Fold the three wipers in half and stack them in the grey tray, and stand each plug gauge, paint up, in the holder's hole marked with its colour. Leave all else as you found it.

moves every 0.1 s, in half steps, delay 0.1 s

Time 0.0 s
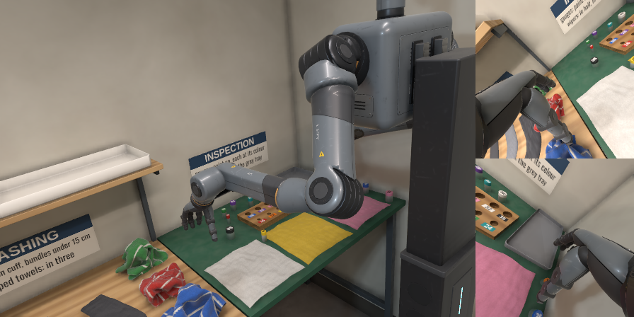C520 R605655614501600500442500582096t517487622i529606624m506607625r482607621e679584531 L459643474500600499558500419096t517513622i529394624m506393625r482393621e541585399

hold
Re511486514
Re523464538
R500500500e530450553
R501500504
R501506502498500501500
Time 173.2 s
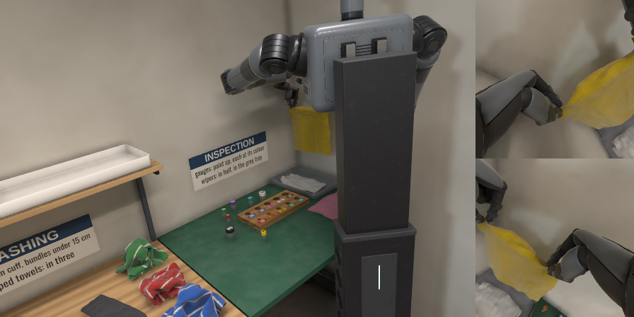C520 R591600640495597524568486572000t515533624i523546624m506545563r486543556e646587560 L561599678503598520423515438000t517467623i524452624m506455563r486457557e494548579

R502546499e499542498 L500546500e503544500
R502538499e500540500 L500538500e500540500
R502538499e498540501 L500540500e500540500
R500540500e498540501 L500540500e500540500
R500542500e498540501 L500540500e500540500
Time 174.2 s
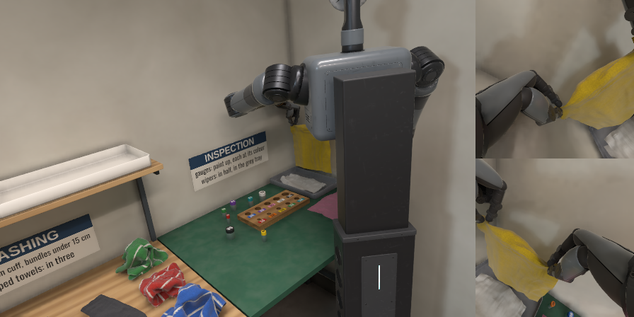C520 R591623640495597524568486572000t515533624i523546624m506545563r486543556e646609560 L560623678503598520423515438000t517467623i524452624m506455563r486457557e494571579

R502538499e498542501 L500538500e500540500
R500530500e498538504 L500530500e498536501
R500518500e496526505 L500516500e498524501
hold
hold
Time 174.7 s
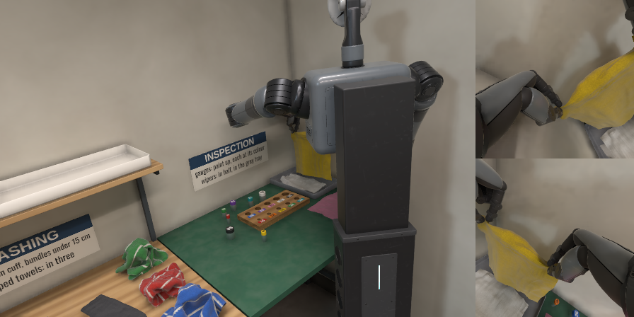C520 R591632640495597524568486572000t515533624i523546624m506545563r486543556e646619560 L560631679503598520423515438000t517467623i524452624m506455563r486457557e494580579

L500500497
hold
hold
R501504502 L501506502
R501506502 L500510503500500503500
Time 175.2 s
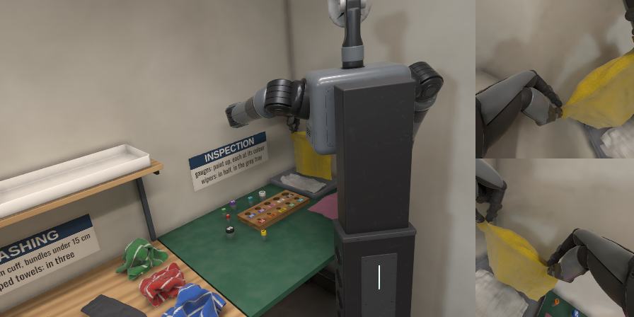C520 R592632640495597524568486572000t515533624i523546624m506545563r486543556e646620560 L560631678503598520423515438000t517467623i524452624m506455563r486457557e494580579

R502512503 L500514503
R501520504 L501518504
R496526501 L496528501
R492528496 L492532496
R487528492 L487530492
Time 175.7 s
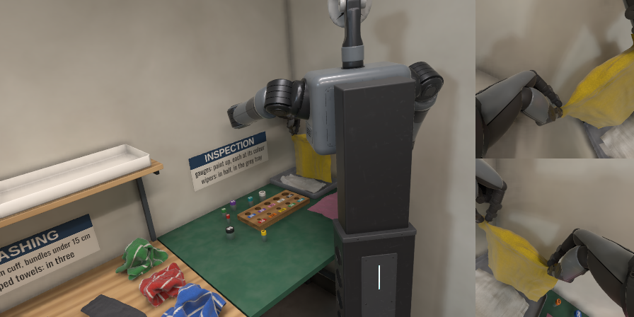C520 R591636640495597524568486572000t515533624i523546624m506545563r486543556e646620559 L560636679502598520422514438000t517467623i524452624m506455563r486457557e496582579

R482526486 L482526489
R481526484 L479526486
R481526484 L481526484
R482526486 L481528484
R482528486498502501500 L482526486
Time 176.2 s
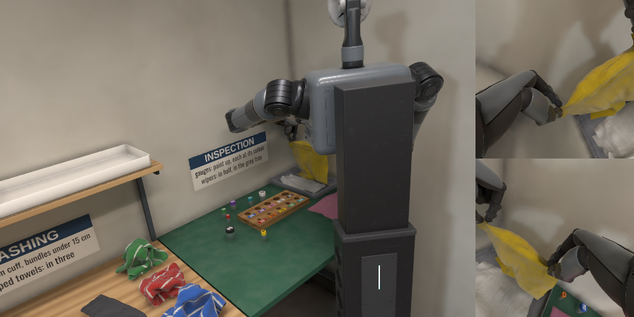C520 R587643637495597524568486572000t515533624i523546624m506545563r486543556e644622557 L556643676502598520422514438000t517467623i524452624m506455563r486457557e493585576

R481528484e492502496 L482528486
R479526486500500500500 L482526486
R482526486 L478526484
R481526484 L479524486
R480524483 L481524484
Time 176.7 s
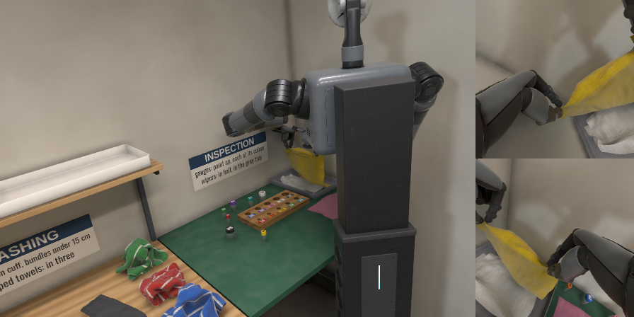C520 R582651634495597524568486572000t515533624i523546624m506545563r486543556e641623555 L550651672502598520422514438000t517467623i524452624m506455563r486457557e490588572

R480524483 L481526484
R481524484 L480526483
R480524483 L480524483
R480524483 L480522483
R480524483 L480524483
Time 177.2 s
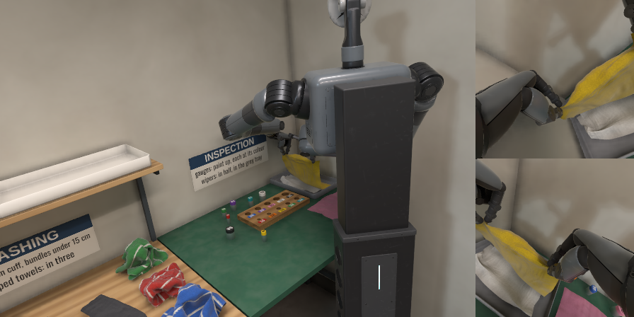C520 R576657629495597524568486572000t515533624i523546624m506545563r486543556e638624553 L545657668502598520422514438000t517467623i524452624m506455563r486457557e486590568

R480522483 L480524483
R480522483 L480524483
R481522482 L480522483
R480520480 L481520482
R482518483 L482518483
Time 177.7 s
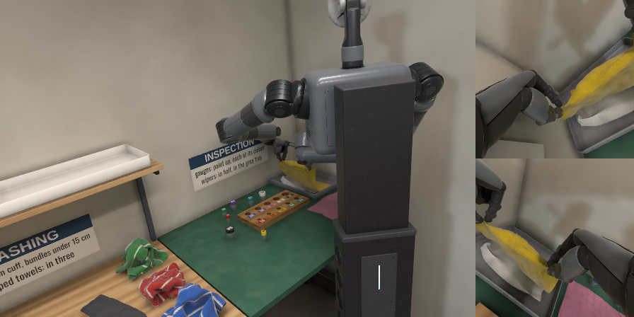C520 R571664625495597524568486572000t515533624i523546624m506545563r486543556e634625550 L539664663502598520422514438000t517467623i524452624m506455563r486457557e483591564

R485514486 L485514486
R490510490 L490510490
R494506495 L494506495
R499504498
hold
